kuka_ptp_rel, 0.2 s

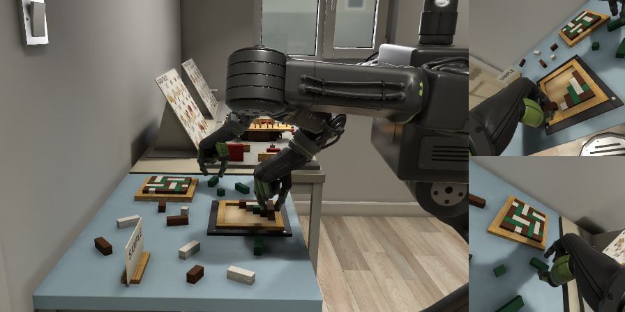R joints 71 53 -83 115 40 -78 78, 499 -221 37, 0 0 -100, 98 -21 0, 15, tips 15 25 124, 15 68 125, 6 43 74, -10 40 66, -21 39 60. L joints 97 14 -112 135 -128 97 -45, 332 33 50, 0 0 -100, -99 -17 0, 4, tips 15 -33 124, 16 -59 125, 7 -45 63, -10 -42 56, -22 -41 51. Torso joints 319. Base. Camera 318 912 419, 10 -95 -28, -99 -11 1

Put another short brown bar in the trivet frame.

R: PTP_REL {A1 -0.86, A2 -0.55, A3 -0.30, A4 -0.58, A5 -1.03, A6 0.48, A7 0.45}
R: GRIP(15.6)
L: PTP_REL {A1 -0.66, A2 -0.09, A3 -0.90, A4 -0.50, A5 -1.12, A6 -0.39, A7 0.10}
L: GRIP(0.0)
